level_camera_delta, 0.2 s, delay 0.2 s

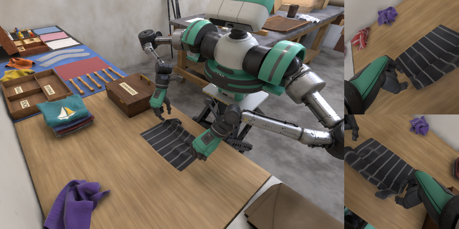R -29 588 722, 32 95 6, -62 26 -74, 18, tips 15 24 124, 15 70 126, 6 44 74, -10 40 66, -22 39 59. L 111 594 502, 6 96 28, 84 -20 50, 17, tips 15 -25 125, 15 -69 126, 6 -43 74, -10 -40 66, -21 -39 60. Base. Camera 641, 0 63 78, 100 0 0

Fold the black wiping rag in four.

R480464494498499507505t500497500i500503500m500500500r500500500l500500499 L504464490490501506506t500504500i500496500m500500500r500500500l500500500 B500500500
